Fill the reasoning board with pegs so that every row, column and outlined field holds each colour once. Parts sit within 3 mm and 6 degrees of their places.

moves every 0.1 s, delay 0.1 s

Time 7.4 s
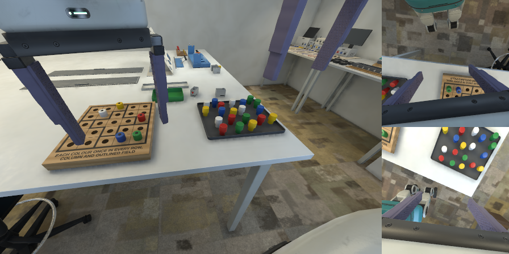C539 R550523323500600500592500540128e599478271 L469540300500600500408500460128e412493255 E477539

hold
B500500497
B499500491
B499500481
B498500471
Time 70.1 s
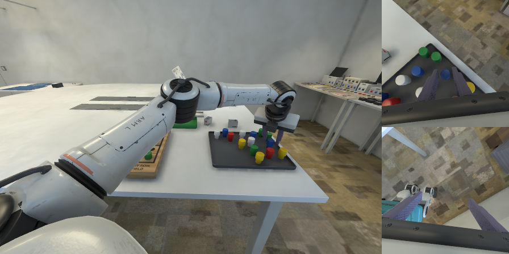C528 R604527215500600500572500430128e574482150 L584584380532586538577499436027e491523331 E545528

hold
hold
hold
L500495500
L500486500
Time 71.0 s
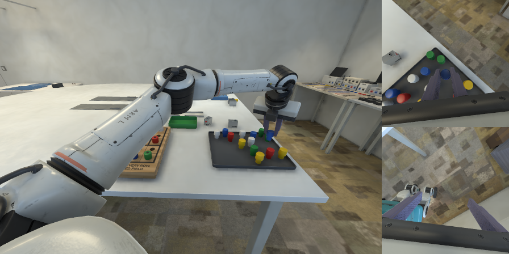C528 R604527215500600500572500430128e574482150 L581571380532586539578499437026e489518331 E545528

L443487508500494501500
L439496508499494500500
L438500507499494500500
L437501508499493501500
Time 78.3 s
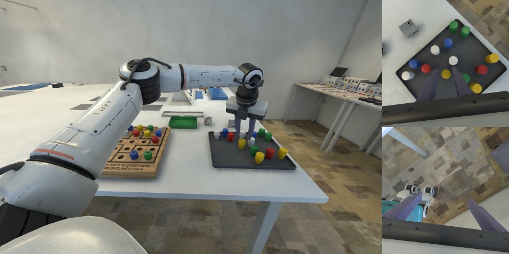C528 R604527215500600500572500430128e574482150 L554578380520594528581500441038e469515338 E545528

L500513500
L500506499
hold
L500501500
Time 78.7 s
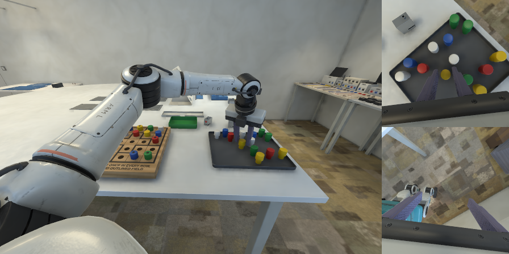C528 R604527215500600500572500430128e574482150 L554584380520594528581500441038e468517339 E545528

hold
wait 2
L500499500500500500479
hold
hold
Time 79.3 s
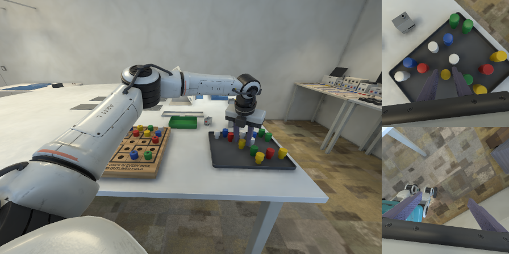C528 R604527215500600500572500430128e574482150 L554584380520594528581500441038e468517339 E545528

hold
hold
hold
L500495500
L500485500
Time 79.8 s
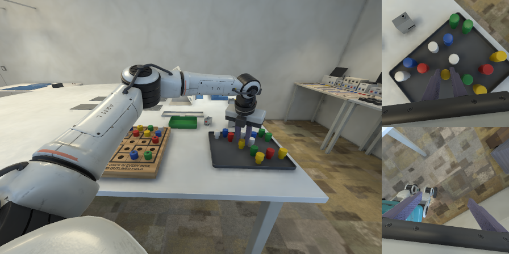C528 R604527215500600500572500430128e574482150 L554584380520594528581500441026e468517339 E545528

L494472500
L483461500500498500500
L467463501500496500500e472481497
L450475502500493500500
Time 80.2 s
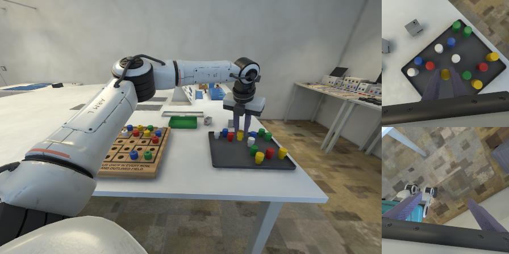C528 R604527215500600500572500430128e574482150 L549571380520594529582500443026e465513338 E545528

L438489502499491500500
L434497502499490501500
L434500502499490501500
L435501501499490501500
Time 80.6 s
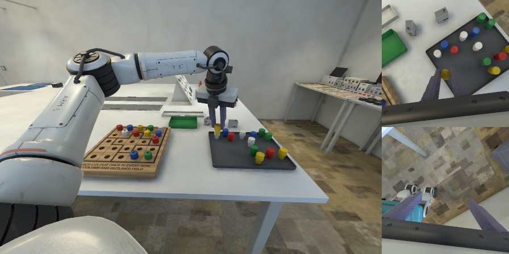C528 R604527215500600500572500430128e574482150 L523566380517594531589499454026e443510337 E545528

L434501501500489501500
L434501502500489501500
L434501502499490501500
L433501502499490501500
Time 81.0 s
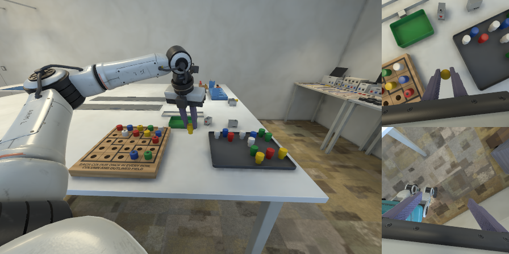C528 R604527215500600500572500430128e574482150 L494566381512594533595499468026e420518334 E545528

L433501502500490501500
L434501502500490501500
L434501502500489501500
L434500502500489502500
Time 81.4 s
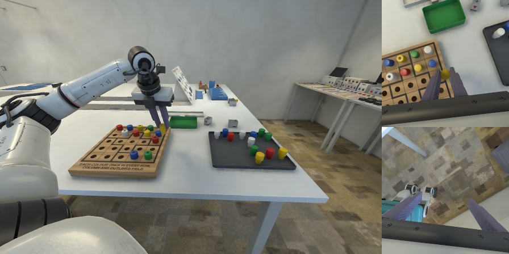C528 R604527215500600500572500430128e574482150 L466567381508594534598499482026e403534327 E545528

L433500502499490502500
L433501502499490501500
L437503501500490501500e484520480
L443504501500491501500e484511479
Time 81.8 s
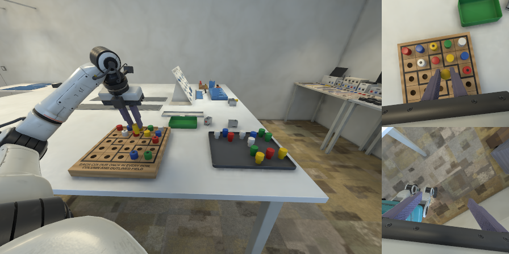C528 R604527215500600500572500430128e574482150 L438567382503594534600498497026e395549319 E545528

L455506501500493502500e486505481
L472509501500495501500e490502486
L486509501e493501490
L494504501
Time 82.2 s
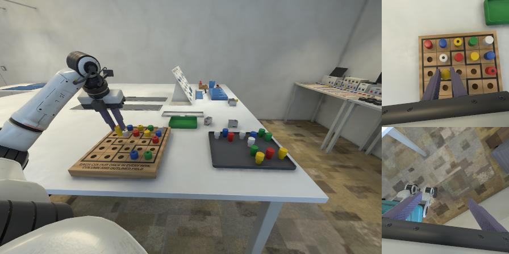C528 R604527215500600500572500430128e574482150 L421570382499594534600499506026e389553311 E545528

hold
L500500500
hold
L500504500
L500510500
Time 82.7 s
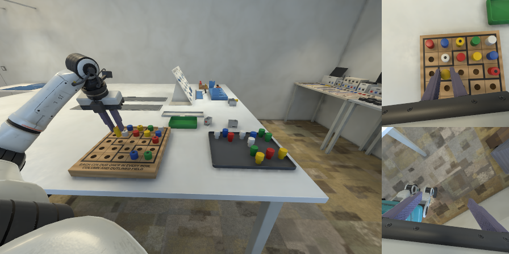C528 R604527215500600500572500430128e574482150 L421571382498594534600500506026e388553310 E545528

L500514500e494499491
L500513500e494498491
L500510500e496498494
L500508500e496498494
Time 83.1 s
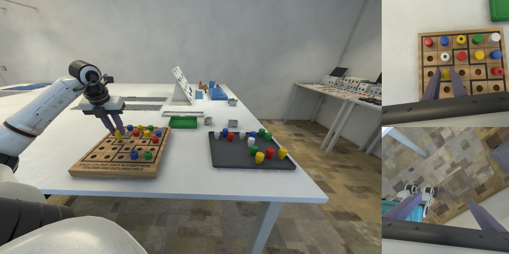C528 R604527215500600500572500430128e574482150 L421576382498594534600500506026e386553307 E545528

L500507500e496498494
L500507500e497500495
L500508500e498502496
L500510500
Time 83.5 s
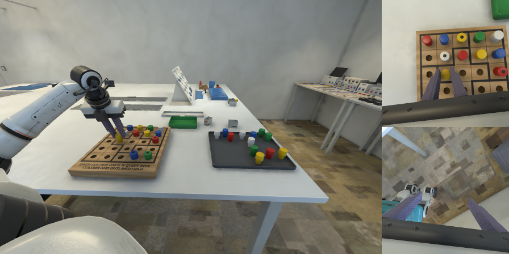C528 R604527215500600500572500430128e574482150 L420579382498594534600500506026e384552305 E545528

L500509500
hold
hold
hold
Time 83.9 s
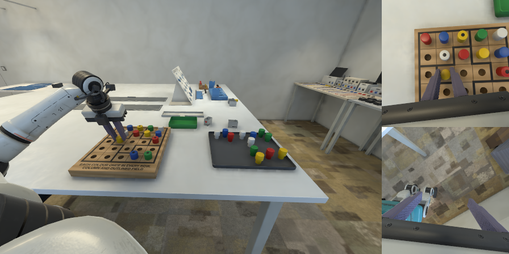C528 R604527215500600500572500430128e574482150 L420582382498594534600500506026e384553304 E545528

L500501500500500500512
hold
hold
hold
L501498500
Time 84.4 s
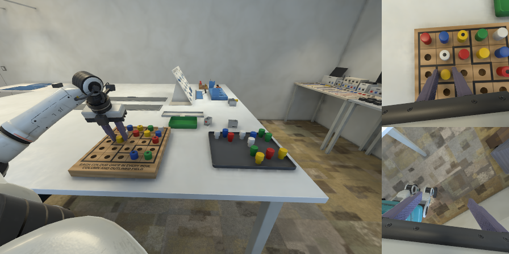C528 R604527215500600500572500430128e574482150 L420582382498594534600500506038e384553303 E545528

L501490500
L504481500500501500500
L521478502500504500500
L541481505501508500500
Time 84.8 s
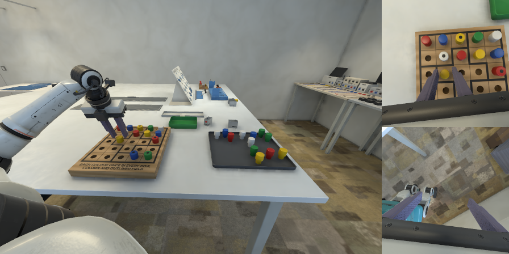C528 R604527215500600500572500430128e574482150 L422577382499594535600500505038e385552305 E545528

L556489506502511499500
L563495507502512499500
L565499506502513499500
L566500506502513499500
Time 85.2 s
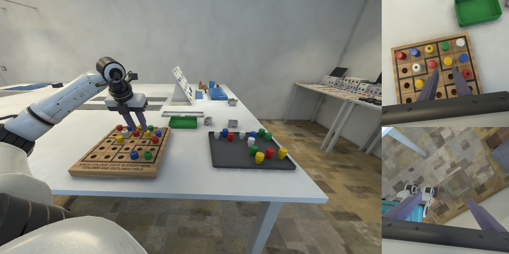C528 R604527215500600500572500430128e574482150 L447573385505593536599499488038e391545316 E545528

L565500506502514498500
L565500506502514498500
L565500506502513498500
L565499506502513498500e534484522
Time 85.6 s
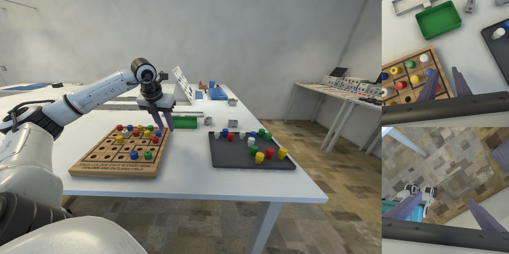C528 R604527215500600500572500430128e574482150 L475573388514592537595498468038e403539327 E545528

L565499506502513498500e536482520
L564498506503513498500e537486518
L564499506503514498500e541489517
L565499506503514498500
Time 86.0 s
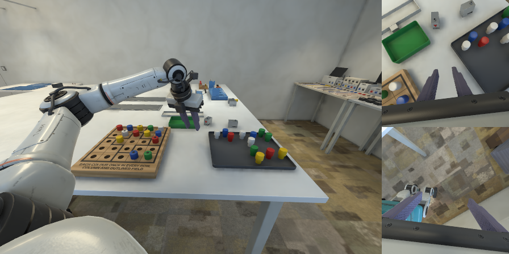C528 R604527215500600500572500430128e574482150 L504572390523591536587498450038e419531337 E545528

L565499506503513498500
L565499506503513498500
L565499506502514498500
L564499506502514499500
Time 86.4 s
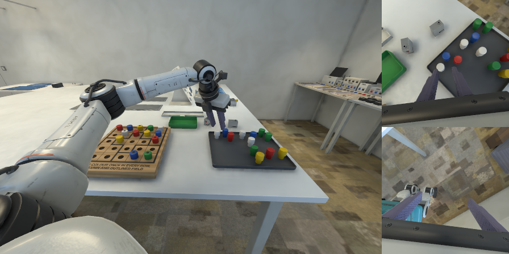C528 R604527215500600500572500430128e574482150 L532572392532589533575498434038e440528343 E545528

L564499507503513499500
L564500506503513498500
L557503506503512498500
L548505505503510498500
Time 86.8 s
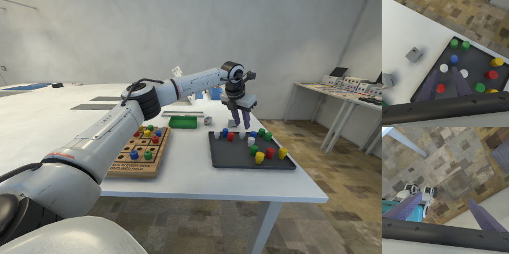C528 R604527215500600500572500430128e574482150 L560572395539588528560499420038e465528342 E545528

L533508504502506498500
L518510503501503499500
L507506503
hold
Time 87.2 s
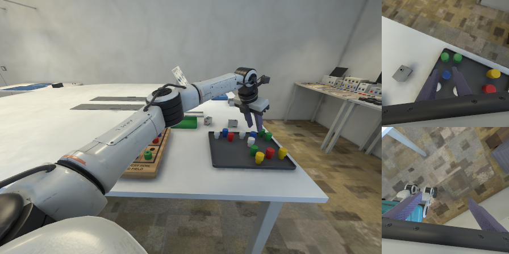C528 R604527215500600500572500430128e574482150 L573576396542587526553500415038e482530338 E545528

hold
hold
hold
L500510501
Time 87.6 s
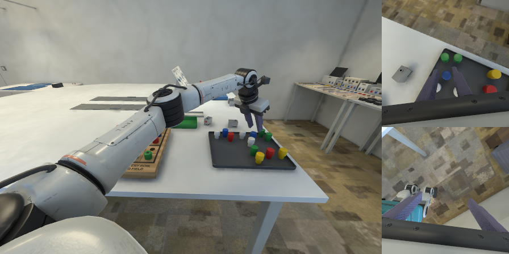C528 R604527215500600500572500430128e574482150 L573576396542587526553500415038e482530338 E545528

L500519500
L500519500
L500513500
L500507500
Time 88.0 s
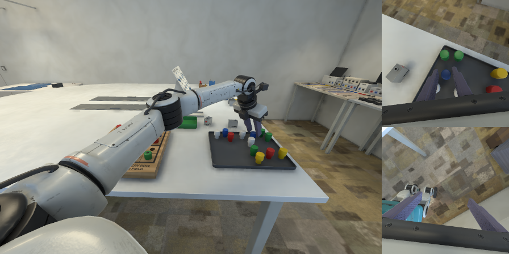C528 R604527215500600500572500430128e574482150 L573583396542587526553500415038e481533338 E545528

hold
hold
L500500500500500500479
hold
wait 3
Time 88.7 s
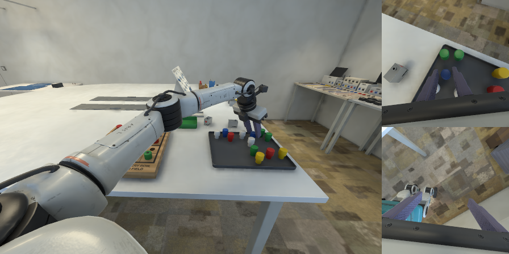C528 R604527215500600500572500430128e574482150 L573584396543587526553500415027e481534339 E545528

hold
L500498500
L500489500
L498478500
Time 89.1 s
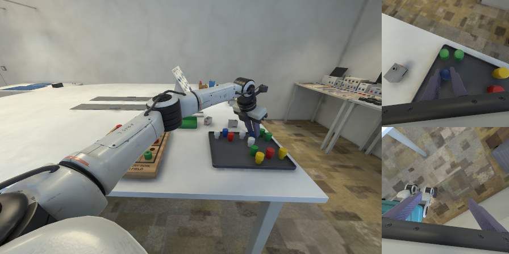C528 R604527215500600500572500430128e574482150 L573583396542587526553500415026e481533338 E545528

L488465499500498500500
L475460498500496500500
L457468497500492500500
L442483496500489500500e439490512
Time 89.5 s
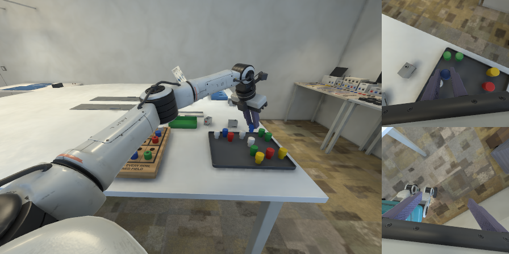C528 R604527215500600500572500430128e574482150 L567570396542586528556500417026e476528340 E545528

L435495496499488500500e435494508
L433500496499487501500
L433502495499487501500
L433502495499487501500
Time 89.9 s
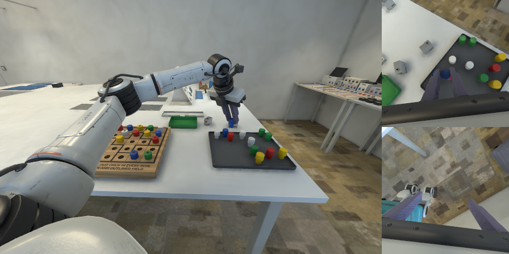C528 R604527215500600500572500430128e574482150 L541566394537586536570500428026e449525343 E545528

L433501495499487501500
L433501495499487501500
L433501495499486500500
L432501496499486500500
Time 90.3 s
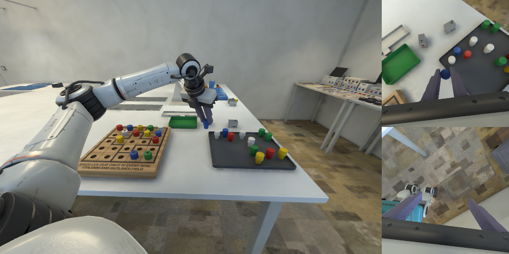C528 R604527215500600500572500430128e574482150 L512566392529586542582500443026e425529339 E545528

L432501496499487501500
L433501495499487501500
L433501495499487501500
L433500495499486501500
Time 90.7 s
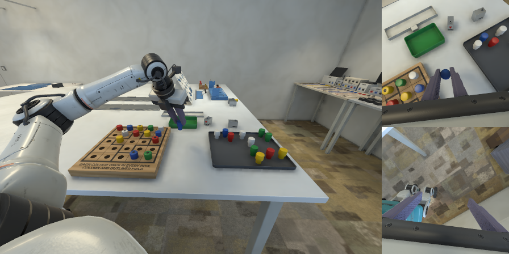C528 R604527215500600500572500430128e574482150 L483566389520586546592500460026e406536329 E545528

L432501495499486501500
L432501495500487501500
L432500495500487500500e478522472
L433500495500486500500e482523474
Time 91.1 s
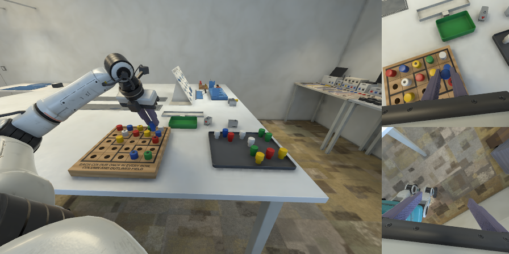C528 R604527215500600500572500430128e574482150 L454566387511586549598500479026e392545317 E545528

L433501495499486501500e485520475
L434501495499487501500
L440503495500488501500e486508473
L448505495500490501500e486498473
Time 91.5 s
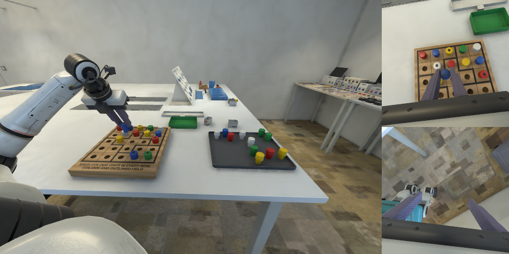C528 R604527215500600500572500430128e574482150 L425566384501587550600499499026e385554305 E545528

L464507497500493501500e489497478
L479509498500496500500
L491507500
hold
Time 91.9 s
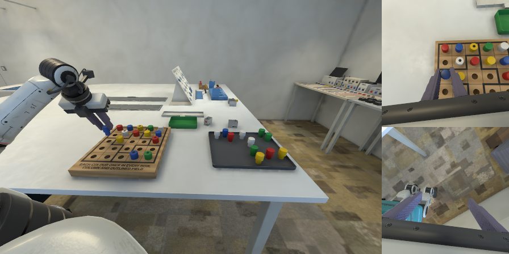C528 R604527215500600500572500430128e574482150 L408570383495587550599499510026e380554295 E545528

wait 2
L500500500
L500501500
L500507500
L500512500
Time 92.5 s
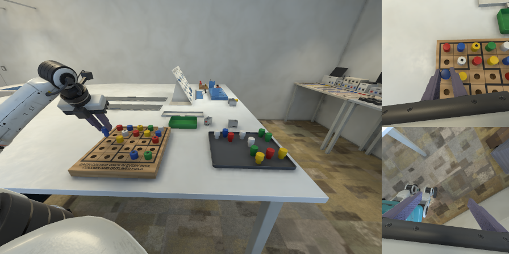C528 R604527215500600500572500430128e574482150 L407570383495587550599500510026e380554295 E545528

L500513499
L500512499
L500509500
L500507500
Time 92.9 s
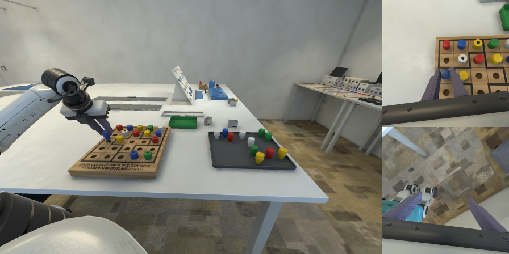C528 R604527215500600500572500430128e574482150 L407575383495587550599500510026e379555292 E545528

L500507500
L500508500
L500510500
L500510500
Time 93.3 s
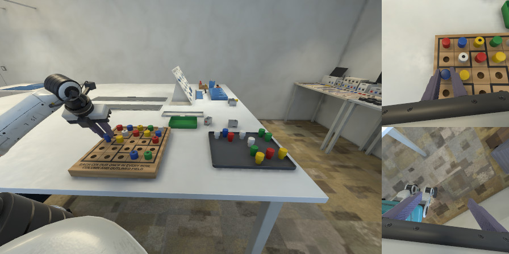C528 R604527215500600500572500430128e574482150 L407579383495587550599500510026e379555291 E545528

L500506500
hold
hold
L500500500500500500512
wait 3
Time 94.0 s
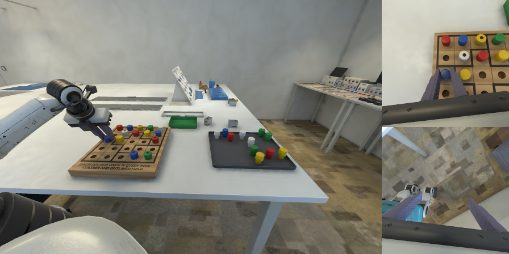C528 R604527215500600500572500430128e574482150 L407582383495587550599500510026e379556290 E545528

hold
hold
L500498500
L500489500
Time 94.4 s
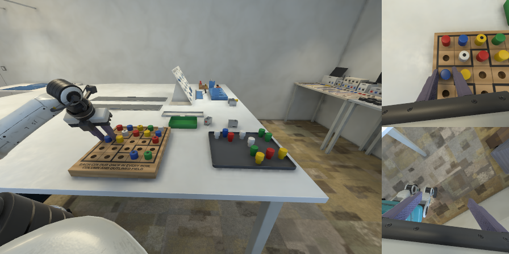C528 R604527215500600500572500430128e574482150 L407581383495587550599500510038e379556290 E545528

L504480500e503496511
L524478500499502500500e507494522
L545482501499505501500e510491529
L559490501498507501500
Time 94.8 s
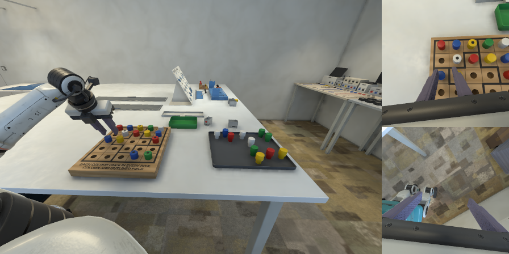C528 R604527215500600500572500430128e574482150 L414574383496587549600500508038e380554295 E545528

L565497500498508501500
L567500500498508500500
L567500500498508500500
L567500500497509500500
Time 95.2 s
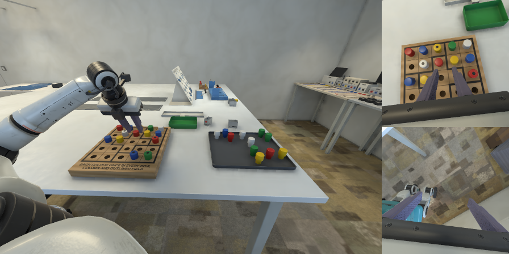C528 R604527215500600500572500430128e574482150 L442572383500588547600501497038e387547309 E545528

L567500500497509500500
L567500501498509500500
L567500500498509500500
L566500500498508500500
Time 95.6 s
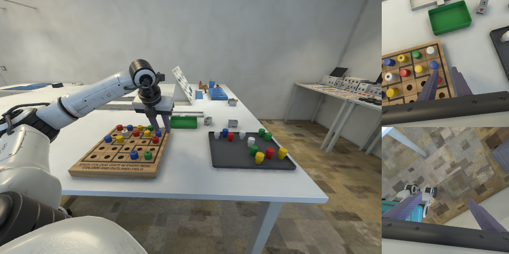C528 R604527215500600500572500430128e574482150 L472572383505590543599502483038e401539326 E545528

L566500500499508500500e545485526
L567500500499509499500e547484522
L567499500498509499500e551486519
L566500500498509500500e552488515
